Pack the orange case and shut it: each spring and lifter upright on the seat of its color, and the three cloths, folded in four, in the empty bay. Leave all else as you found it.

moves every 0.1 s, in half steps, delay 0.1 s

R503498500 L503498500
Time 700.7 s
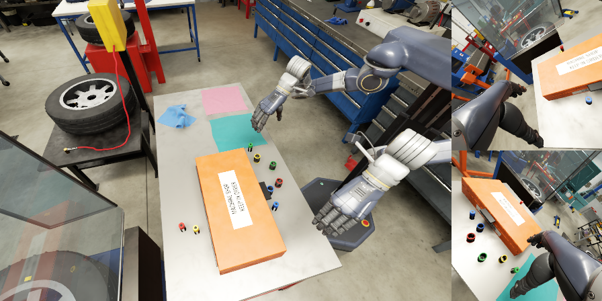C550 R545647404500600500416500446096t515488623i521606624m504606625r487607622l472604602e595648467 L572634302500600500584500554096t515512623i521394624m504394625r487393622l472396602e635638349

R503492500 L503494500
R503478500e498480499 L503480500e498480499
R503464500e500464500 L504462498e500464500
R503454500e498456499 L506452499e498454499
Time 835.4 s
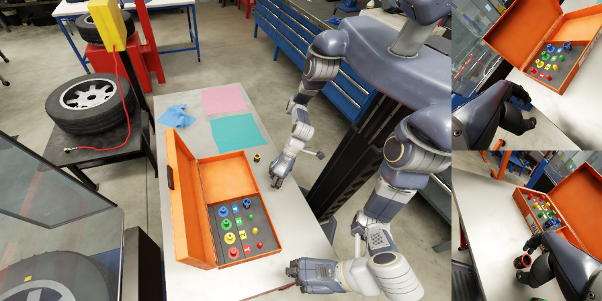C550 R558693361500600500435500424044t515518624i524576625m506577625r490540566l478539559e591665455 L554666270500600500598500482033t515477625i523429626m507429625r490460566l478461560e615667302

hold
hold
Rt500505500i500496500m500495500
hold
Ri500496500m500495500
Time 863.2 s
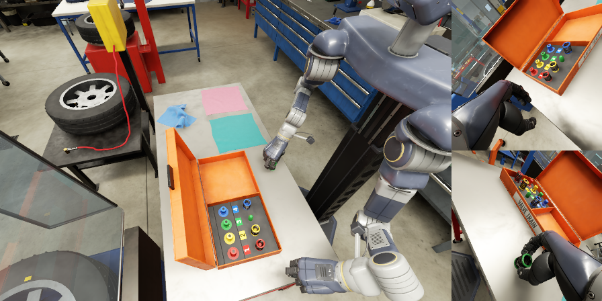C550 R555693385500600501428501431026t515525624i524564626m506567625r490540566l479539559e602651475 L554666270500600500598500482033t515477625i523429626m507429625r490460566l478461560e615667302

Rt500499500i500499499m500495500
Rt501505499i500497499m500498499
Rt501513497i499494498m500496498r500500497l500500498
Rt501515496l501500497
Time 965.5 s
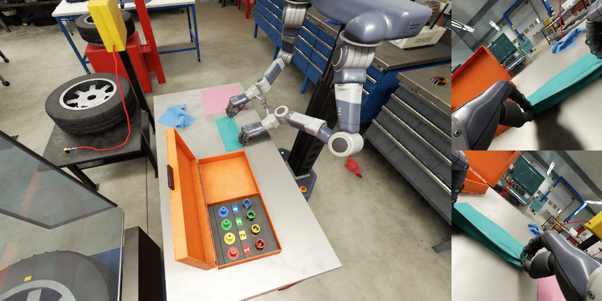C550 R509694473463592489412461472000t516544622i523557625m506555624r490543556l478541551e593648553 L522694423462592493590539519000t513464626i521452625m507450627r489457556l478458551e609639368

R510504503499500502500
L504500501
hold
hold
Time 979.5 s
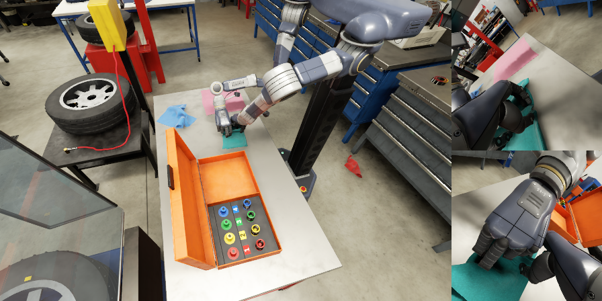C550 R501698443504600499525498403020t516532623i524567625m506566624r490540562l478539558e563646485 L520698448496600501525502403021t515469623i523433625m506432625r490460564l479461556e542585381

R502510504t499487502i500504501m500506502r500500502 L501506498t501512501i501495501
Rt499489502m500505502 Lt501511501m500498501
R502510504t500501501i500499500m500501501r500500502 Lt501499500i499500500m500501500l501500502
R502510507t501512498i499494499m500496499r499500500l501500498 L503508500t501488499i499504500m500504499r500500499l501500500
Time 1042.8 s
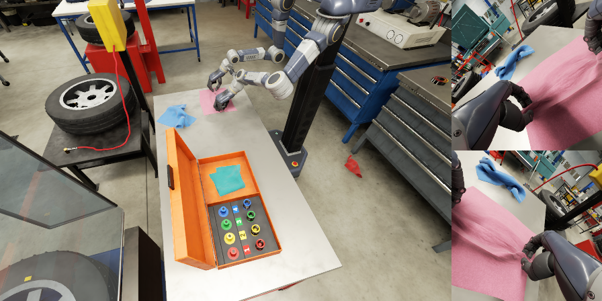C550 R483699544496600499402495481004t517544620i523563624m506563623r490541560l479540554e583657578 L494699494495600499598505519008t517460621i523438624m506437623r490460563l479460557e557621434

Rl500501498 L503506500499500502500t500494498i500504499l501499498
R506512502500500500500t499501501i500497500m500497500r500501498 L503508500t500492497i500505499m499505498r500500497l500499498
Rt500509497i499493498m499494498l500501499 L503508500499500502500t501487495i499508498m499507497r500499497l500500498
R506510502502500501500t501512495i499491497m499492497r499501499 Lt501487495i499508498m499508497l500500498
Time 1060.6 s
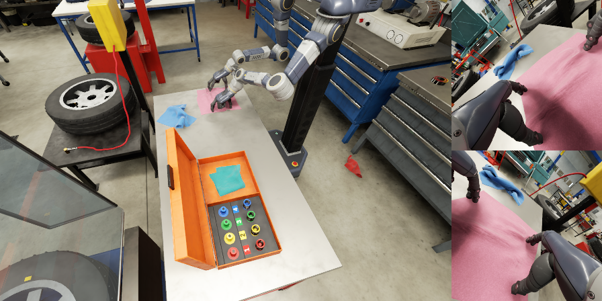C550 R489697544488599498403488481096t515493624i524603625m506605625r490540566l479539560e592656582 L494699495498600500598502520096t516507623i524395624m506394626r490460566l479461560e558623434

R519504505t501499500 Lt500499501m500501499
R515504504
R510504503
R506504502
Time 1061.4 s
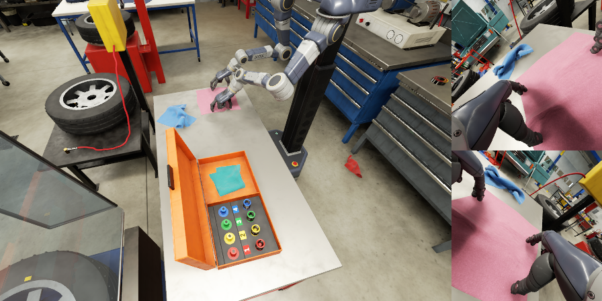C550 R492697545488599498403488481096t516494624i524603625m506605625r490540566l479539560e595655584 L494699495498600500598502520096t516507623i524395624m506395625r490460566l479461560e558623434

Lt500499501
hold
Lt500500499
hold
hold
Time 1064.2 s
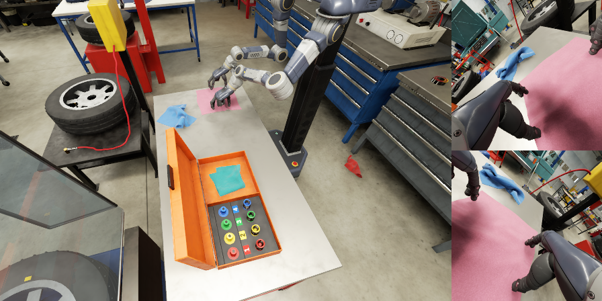C550 R488694545495600499402495480084t515498625i523596627m506597625r490540566l479539560e589657580 L494694496499600499598501520080t515499625i523404626m506403625r490460566l479461559e557622434

R476500502501500496500t500507501i500503499m500496500r500500499l500500499 L496498502t500498500i500503500m500505500
R484504500t500505500i500502499m500495500r500500501 L500502500t500496500i500505500m500505500
R490508500t500504500i500495499 L502506501t500495500i500505500m500505500
R497510500t500502499i500491499m500496500r500500501l501500500 L503510500i500504500m500505500
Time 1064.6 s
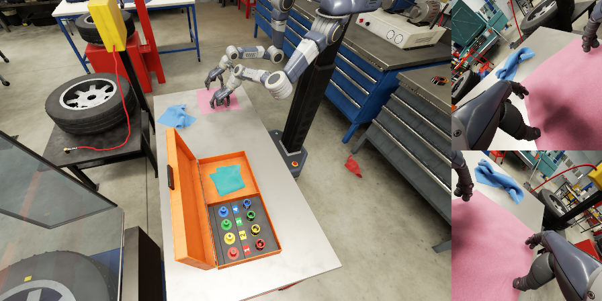C550 R483695545498600499402498480076t515503625i523596626m506592625r490540566l478539559e582657578 L493694496500600500598500520073t515497625i523408626m506409625r490460567l479461560e556621434

R500510500t500502500i500501500 L503512500t500496500i500505500m500504500
R502510501t500499500i500502500 L502512501t500499500i500501500m500501500r500500499
R502510501t500505500i500496500m500497500r500500499 L502512501499500502500t500492500i500504500m500504500r500500498l500500499e496500505
R502510501t500514500i500489500m500493500r500500497l500501498 L503512500t500501500i501500500m500501500r500500499
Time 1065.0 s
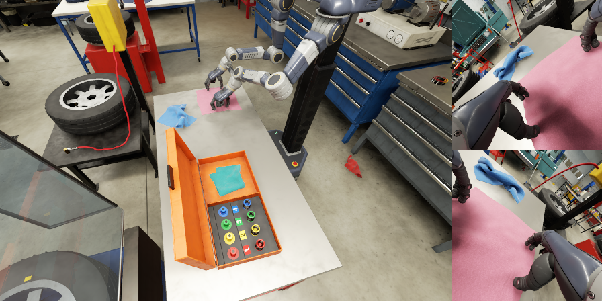C550 R482697546498600500402498480073t515504625i523594626m506590625r490540566l479539559e582657578 L493697496500600500598500520065t515493624i523412625m506413625r490460566l479461560e557622435

R503508500t501524499i500486500m500489499l500500497 L503510500t500492500i500505500m500505499r500500499
Rt500496500i500501500m500502500r500500501l500500501 Lt500503500i500501500m500499500r500500501
Rt500489500r500500502l500500502 Lt500502500l500500501
Rt500481500l500500502 Lt500504500
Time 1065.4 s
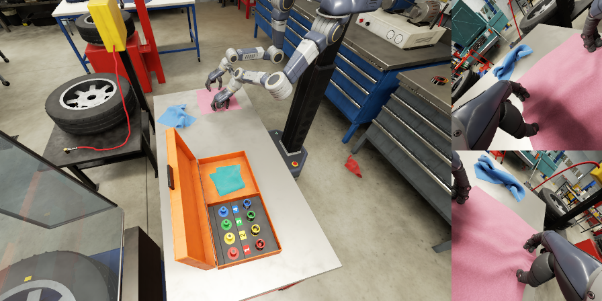C550 R482698546498600500402498481053t515516625i523584626m506584625r490540565l479539558e582657578 L493698496499600500598501520059t515489625i524415626m506416625r490460566l479461559e557623435

Rt500487499 Lt500503500
R502502501t500492499
Rt500495499i500501500
Rt500507501i500498500m500497500r500500499
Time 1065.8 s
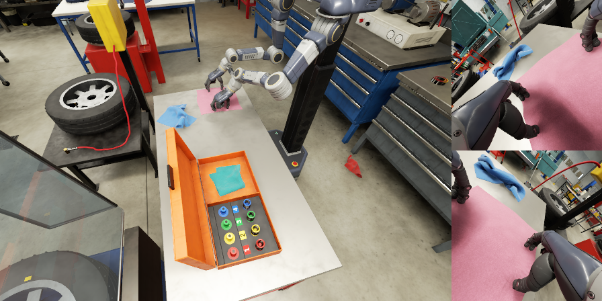C550 R482698546498600500402498480074t515500624i523589626m506589625r490540566l479539559e582657578 L493698496499600500598501520063t515493625i524414626m506414625r490460566l478461560e557623435

Rt501516501i500494500m500493500r500500497l500500497
R503502500t501524500i500491500m500490499l501500497 L502500501
R504504501i500492500m500492499r500500497 L502502501
R504506501i500493499m500494499r500500497l501501498 L500504500t500499500
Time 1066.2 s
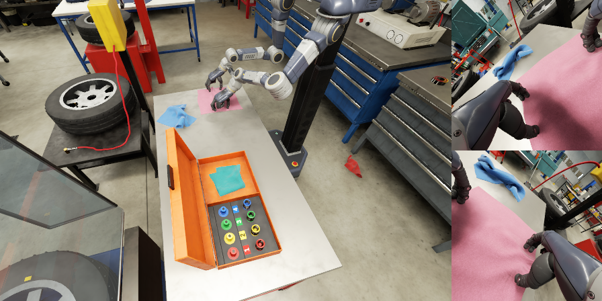C550 R482698546498600500402498481052t515515625i523582626m506581625r490540563l479539557e582657578 L493698496499600500598501520064t515493625i524414626m506414625r490460566l478461560e557623436

Ri500493499m500494500l501501498 L500504500
R502508501t500501499m500495500r500500497l500500498 L502506501
Rt500499500m500496501r500500497l500500498
Ri500498500r500501498
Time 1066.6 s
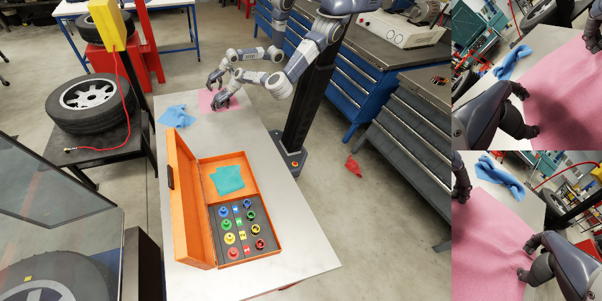C550 R483698546498600499402498480037t515522623i523574625m506574624r490540560l479540555e582657578 L493698496499600500598501520064t514493624i524414626m506414625r490460566l478461560e557623436

Rl500501500 Lt501498500
Rt500498501i500500501r500501501 Lm500501500
Rt500494501i500504501m500504500r500500502l500500502 Lt501488500i500505500m500505500r500500498l501500498
Rt500488501i500510501m500511501r500500504l501498503 Lt502478498i499511499m500510498r500500497
Rt500485501i500512500m500513500r500500504l501498503 L503504500t502473497i499513499m500513498l501500497
R504508501t500485500m500510500r500500504l501498503 L501504498t502481497i499511499m500511499r500500497l501500497
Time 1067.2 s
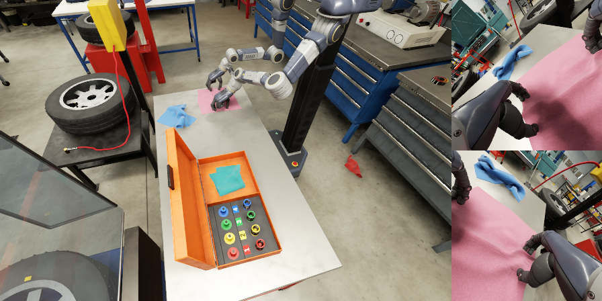C550 R482698546498600499402498481042t515520624i523577626m506577625r490541561l479540555e582657578 L493698496499600500598501520052t514486624i523419625m506419625r490460565l479461559e557623436

Rt500487500l500500502 Lt500493499i500508500m500507500r500500497
Rt500490500i500502500r500500502 L503504500t499501501m500505501r500500497l500500498
Rt500492500l500501501 Lt499505502r500500497l500500498
L504506501500500500500l500500498
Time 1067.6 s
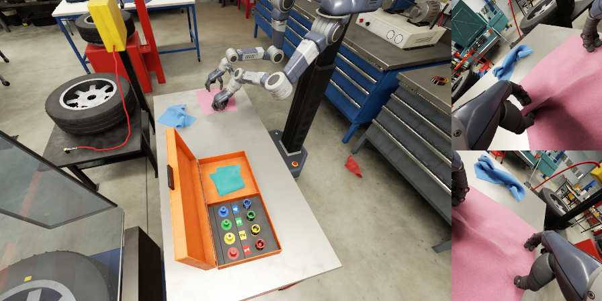C550 R482698545498600499402498481065t515506624i523586626m506586625r490541565l479539558e582657578 L493699496499600500598501520023t516468622i523430625m506430624r490460561l479461556e557623436

Rl500500501 Li501502501r500499498l500499498
Rt500505500i500498500m500498500 Lt500503501m500501501r499498499l500499500
Rt501513500i500495500m500495499r500500498l500500498 Lr499499501
Rt501521500i500492500m500491499r500500497 L504506501i500501500r500500502l500500502
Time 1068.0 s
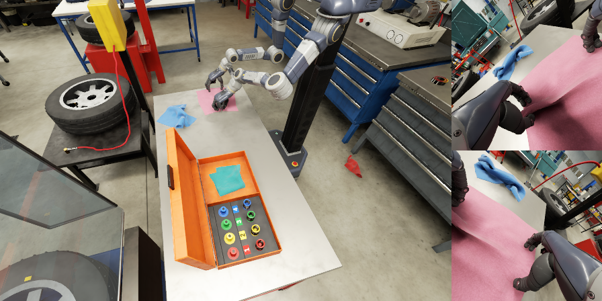C550 R483698545498600500402498481069t515503624i523587626m506586625r490541566l479539559e582657578 L493698496498600500598502520024t515471623i523432625m506432624r490459559l479460553e557623436

R502508501t501520499i500492499m500492499l501500497 Li500501500m500501500r500500503l500501502
Rt501514499m500494499r499500497l501501497 Lr500500502l500500502
Ri500495499m500495500r499500497 Lt500506501i500496500m500496500r500500502l500500502
R502506501t500501500i500497500l500500498 Lt500513501i500489500m500489500r500501503l500500502
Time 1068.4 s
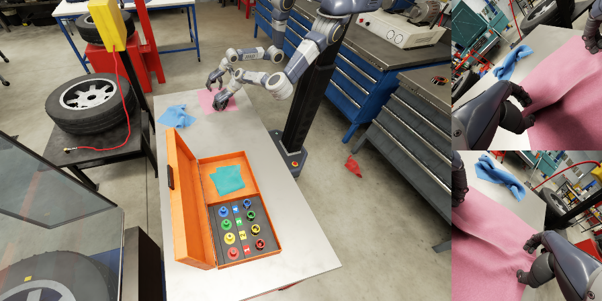C550 R483698546498600500402498481042t515520624i523578625m506577624r490541563l479539556e582657578 L493698496498600500598502520024t515472624i524433625m506433625r490459562l478460556e557623436

Rt500499501r500500497l500500498 Lt500517500i500485500m500485500r500501503
Rr500501498l500501498 Lt500517500i500487500m500487500r500501503l500500502
Ri500499501m500499501r500501499l500501500 Lt501515500i500490500m500491500r500500502
Rr500501501l500500502 Lt501511500m501494500
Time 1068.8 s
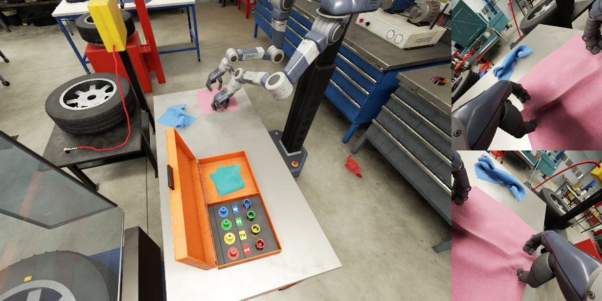C550 R483698545498600499402498481038t515521624i523575625m506574624r490541559l479540553e582657578 L493698496499600500598501520049t514484624i524420625m506420625r490460565l478460558e557623436

Ri500499500r500500503 Li500496500l501501501
Rm500499500r500500502 Lt501498501i500499500m500499501
Rt500496500i500502500m500503500r500500502l501500502 L502504501t501486500i500505500m500505500r500500499l501501500
Rt500491500i500507500m500507500r500500502l500500502 Lt501476498i499510500m499510499r500500497l500500497
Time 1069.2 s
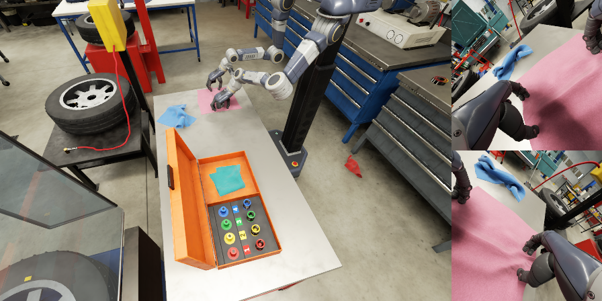C550 R483698545498600499402498481037t515521624i523574625m506573625r490541561l478540555e582657578 L493699496499600500598501520063t515493624i524414625m507415625r490460566l479461559e557623436

Rt500489500i500509500m500510500l500500503 Lt502469495i499514499m500514498l501500497
Rt500489501r500500502l500500502 L501506498i499512499m500511498r500500497
Rt500490501r500500502 Lt501491498i500508499m500507499r500500497l501499498
Rt500492501l501500501 Lt500501502m500503501l500500498
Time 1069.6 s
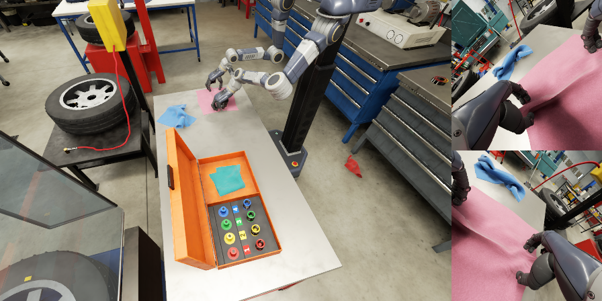C550 R482698545498600499402498481052t515515624i523582625m506582625r490541563l478540558e582657578 L493699496499600500598501520021t516464621i523427625m506428623r490460563l479461557e557623436

R504508501t500493500 L504506501t499506503r500500497l500500498
Rt500498500i500499500m500499500r500499501l501499501 Lt499506502m500500501l500500498
Rt501507500i500497500m500498500 Lt499509502i501498501m500497501r500500501l500500501
Rt501516499i500493500m500494499r500500498l500500498 Lt499516502i501494501m500493501l500500504
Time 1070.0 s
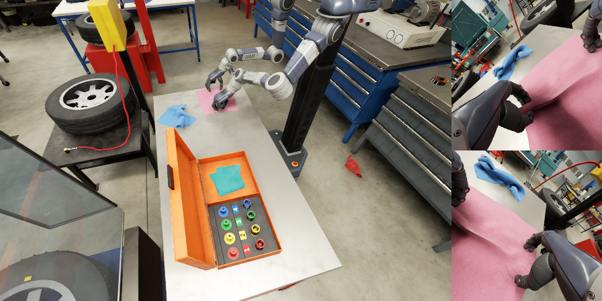C550 R482698545498600499402498481059t515509624i523583625m506583625r490541565l479540559e582657578 L493699496498600500598502520020t516465622i523430624m506431624r490460560l479460554e557623436

Rt502524497i499490499m500491498r500500497 Lt499518502i501492501m500491501r500499505l500501503
Rt502522497i499491499m500491498l501500497 Lt500518502i500492501m500492501l500500502
Rt501511498i500494499m500494499r500500497l501500497 Lt500516501i500494501m500494501r500499503l500500502
Rt500501501m500497501r500500497 Lt501514501i500496501m500496501r500500502
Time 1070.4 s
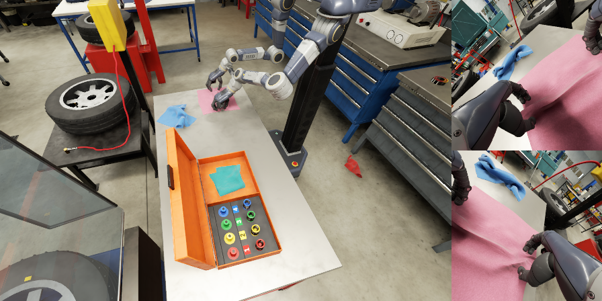C550 R483699546498600500402498481030t516529622i523573624m506574623r490541563l479539557e582657578 L493698496498600500598502520040t515478624i524423625m506423625r490460564l479461557e557623436

Rt499496502i501498501l500500498 Lt501511500i500497500
R504506501t499495502r500500497l500500498 L506506499t501508500
R504508501m500499501r500501498l500501498 Lt501504500i500499499
Ri500499500r500501499l500501499 Lt500492500i500503500m500503500
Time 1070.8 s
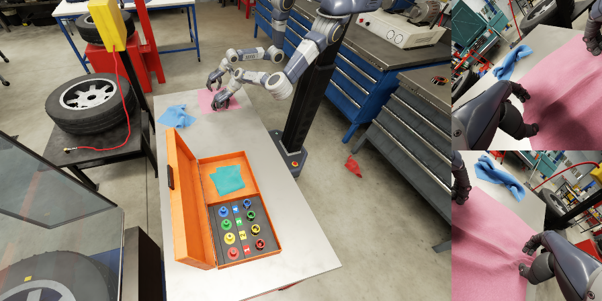C550 R482699545497600499402497481024t516532623i523570625m506571624r490540560l479539554e582657578 L493698496499600500598501520056t515491624i524419626m506419625r491460566l478461559e557623436

Rm500499500r500501501l500501501 L503508500t501481498i499508499m500507498r500500497l501500498
Rt499495501m500499500r500500503l500500502 Lt501472496i499513499m500512498
Rl500499503 L501506498t502473495i499512498m500511497l501500497
R503510502l500500502 Lt501486498m500508499r500500497
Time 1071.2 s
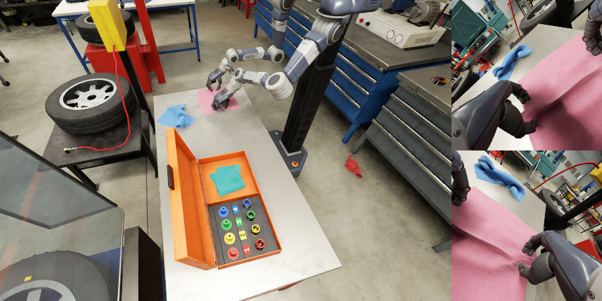C550 R482699545497600499402497481024t516531623i523570625m506571625r490541560l479540554e582657578 L493699496499600500598501520036t515477623i523426625m506426624r491460564l479461558e557623436

Rt499491502i500503501m500503501r500500502l500500502 Lt500498501i500504500m500504500l500500498
Rt499487502i500507501m500507501l501499502 L503504500t499505503r499500497l500500498
R506508502t499484502i500509501m500509501r500500502l501499503 L503506500t499506502i501501501m500500501r499500497l500499498
Rt499484501i500508500m500508500r499500502 Lt499505501m500500501l500499498
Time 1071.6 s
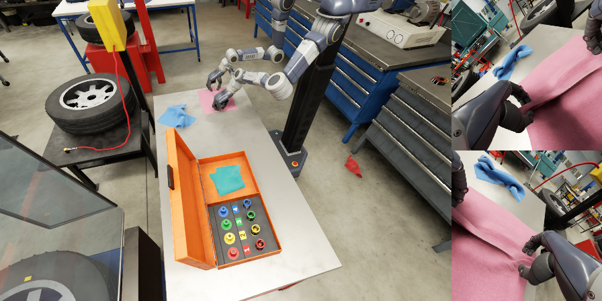C550 R482698545497600499402497481029t516528623i523572626m506572625r490541563l478540557e582657578 L493699496498600500598502520016t516465622i523434624m506434623r490460561l479461555e557623436

Rt500486501m500505500 Lt499505501r500499498
Rt500488501m500502500r500500502l500500501 Lt499505502m500500501r500498500
Rt500490501 Lt500505502i500499501r500499501l500500502
Rt500493501i500498500m500497500r500499501 Lm500499501
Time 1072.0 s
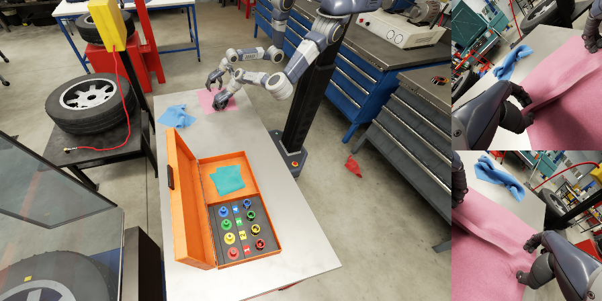C550 R482698545498600499402498481049t515516624i523579626m506580625r490541565l479539559e582657578 L493699496498600500598502520018t516467622i523435624m506434624r490459559l479460553e557623436

Rt501502500m500498500 Lt500508501i500496501m500496501r500500502l501501503
Rt501513499i500495500m500495499r500500499l500500498 Lt500512501i500492501m500493501r500501505l501501504
R503508502t502523496i500491499m500492498r500500497 L504506501t500513502i501490501m500491501
Rt502526495i499490498m500490497l501500497 Lt500512501i501491500m500492500r500501504l500500503
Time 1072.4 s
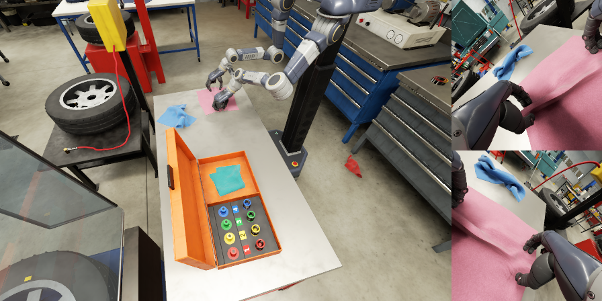C550 R483698545498600500402498481048t515514624i523577626m506578625r490540566l479539560e582657578 L493699496498600500598502520024t515471623i523433625m506432625r490459562l479461556e557623436

Rt501516497m500493499r500500497l501501497 Lt500510501i501493500m500494500r500500502l500500502
R504506501t500503500i500496500r500500497 Lt500510501m500496500
R504506501t499496502i500499501l501500498 L503506500t500509501
R504506501t499494502i501500501m500500501r500500497l500500498 Lt500508501i500499500m500499501
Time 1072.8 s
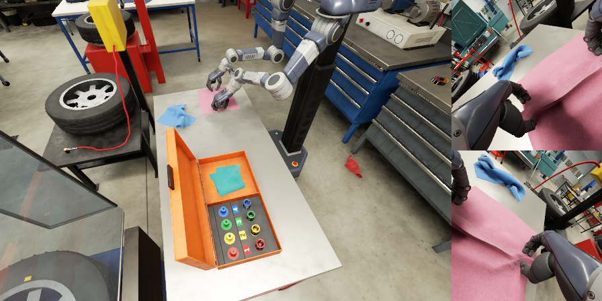C550 R482699546498600499402497481016t516537621i523568624m506568623r490540562l479540556e582657578 L493698496499600500598501520041t515480624i524423625m506423625r490460566l479461560e557623436

R504508501t499494502l500500498 Li500501500m500501500
Rm500500501r500501498 Lt500499500m500501500
R504510501t500495502r500501500l500501500 Lt501490499i499504500m500503499r500500499l500500498
Rr500501502l500500501 Lt501482497i499507499m500506498r500500497
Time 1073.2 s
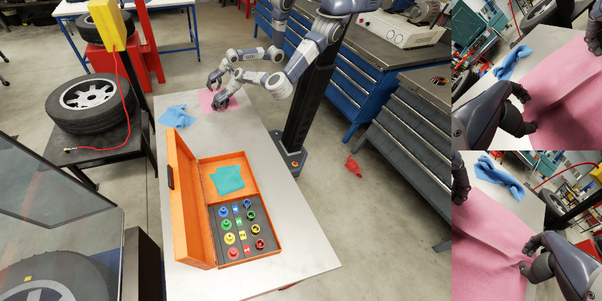C550 R482699546497600499402497481019t515534622i523567625m506568624r490541559l479540554e582657578 L493698496499600500598501520045t515484624i524423625m506423625r490460566l479461560e557623436

Rt500494502l500500502 L503506500t502479496i499508499m500508498l501500497
Rr500500503l500499502 Lt501487497r500500497
Rl501500502 Lt500497500m500503500r500500497l501499497
Rr500499502l501500502 Lt499504501m500500501
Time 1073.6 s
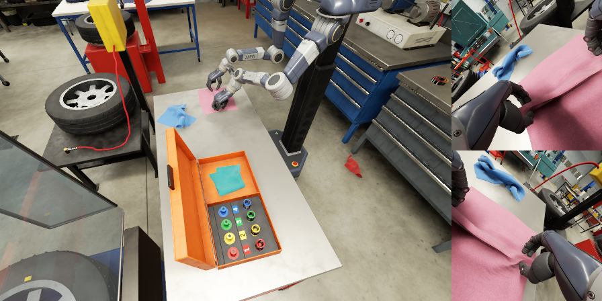C550 R482699545497600499402497481019t515533623i524568625m506568625r490541562l478540556e582657578 L493699496499600500598501520018t516464621i523431624m506431623r490460562l479461557e557623436

Lt499506502r500500497l500500498
Rr500500501 Li500500501m500499501r500499498l500500498
Rm500501501r500500501l500500501 Lt500504502l500499499
Li501499501m500499501r500499501
